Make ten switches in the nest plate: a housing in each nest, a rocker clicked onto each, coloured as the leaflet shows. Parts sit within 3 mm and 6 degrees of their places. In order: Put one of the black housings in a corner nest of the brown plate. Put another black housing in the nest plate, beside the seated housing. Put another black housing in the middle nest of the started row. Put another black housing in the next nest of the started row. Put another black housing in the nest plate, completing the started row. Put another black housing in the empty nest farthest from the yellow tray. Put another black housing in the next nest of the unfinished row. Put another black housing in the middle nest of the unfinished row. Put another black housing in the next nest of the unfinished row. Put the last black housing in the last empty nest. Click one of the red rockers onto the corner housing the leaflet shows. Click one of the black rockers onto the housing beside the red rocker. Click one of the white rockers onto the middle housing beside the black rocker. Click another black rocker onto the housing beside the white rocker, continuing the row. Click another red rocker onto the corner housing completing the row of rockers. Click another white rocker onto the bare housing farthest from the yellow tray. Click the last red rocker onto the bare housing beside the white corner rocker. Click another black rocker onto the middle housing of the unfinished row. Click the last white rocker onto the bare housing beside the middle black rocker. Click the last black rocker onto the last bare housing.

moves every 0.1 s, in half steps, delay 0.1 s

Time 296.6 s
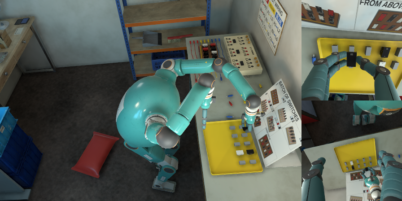C547 R538756454501600500518500598126t500425646i512574647m488574647e492723401 L604820472500600500501500400019t500518645i512482646m488482646e574754540

L497500520t500472485i500522490m500522490
L493500548502502499500t500471484i500523490m500523490
L488500578504502500500i500524490m500524490e512472572
L486500604504502500500e508462595
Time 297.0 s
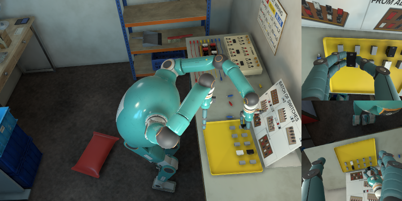C547 R538756454501600500518500598126t500425646i512574647m488574647e492723401 L603820482500600501500501400017t500516644i512482646m488482646e576751550

L482500619505500502500e506470607
L482500626507500501500e498474614
L482500628507502501500
L482498626507502501500
